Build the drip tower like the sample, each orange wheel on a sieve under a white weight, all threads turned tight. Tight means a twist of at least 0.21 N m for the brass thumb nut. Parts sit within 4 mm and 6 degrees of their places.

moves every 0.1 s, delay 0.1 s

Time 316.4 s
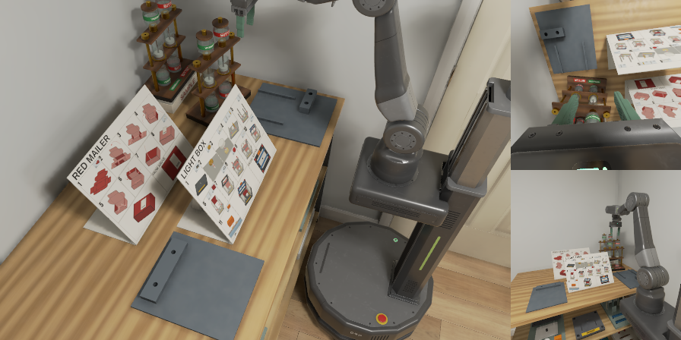C549 R495683552497600501462500408064e576624502

R513512492
R505507496
hold
hold
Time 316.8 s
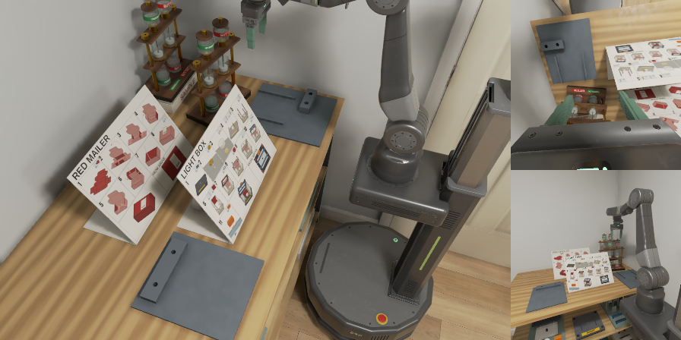C549 R502688548500600500462499408081e581621500

hold
hold
hold
hold
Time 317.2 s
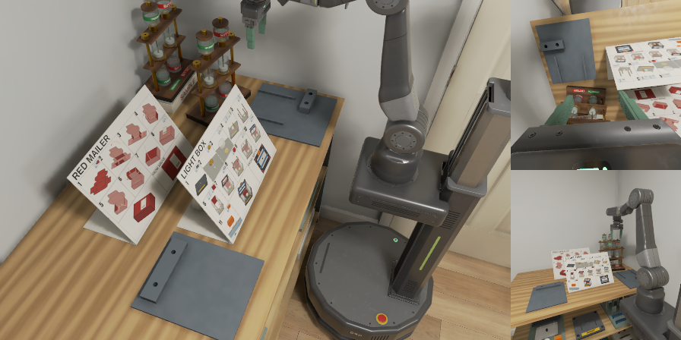C549 R502688548500600499462499408081e581622500

hold
hold
hold
hold
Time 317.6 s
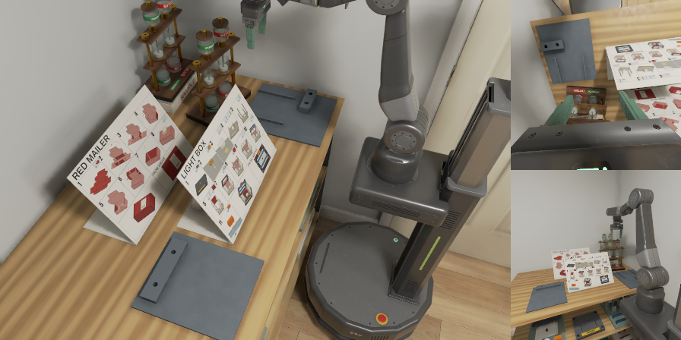C549 R502688548500600499462499408081e581622500

done
